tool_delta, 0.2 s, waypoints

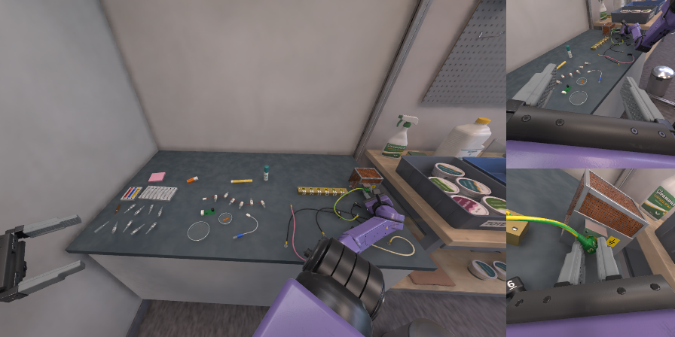R 586 614 609, 20 23 95, 77 -64 -1, 21. L -369 330 184, 79 18 59, 52 31 -79, 94. Base. Camera 658, 0 60 80, 100 0 0

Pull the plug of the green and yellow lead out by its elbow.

R500501501498501510499 L500500500 B500500500
